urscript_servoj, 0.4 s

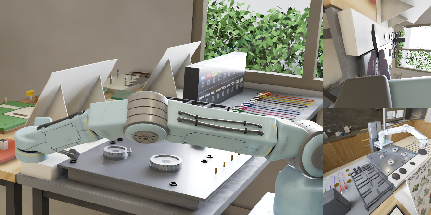R joints -42 76 -49 59 -47 64 0, 768 98 106, 44 -83 -33, 16 -29 94, 4. Torso joints 517. Base. Camera -151 1263 585, 42 -88 -23, -89 -45 5
servoj([-0.7304, 1.3189, -0.8511, 1.0269, -0.8190, 1.1101, -0.0085])
rq_move(239)
set_torso([0.517])
set_base([0.000, 0.000, 0.0000])

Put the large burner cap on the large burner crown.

servoj([-0.8675, 1.1890, -0.9283, 1.4208, -0.8192, 1.1418, 0.1142])
rq_move(255)
set_base([0.000, 0.000, -0.0001])
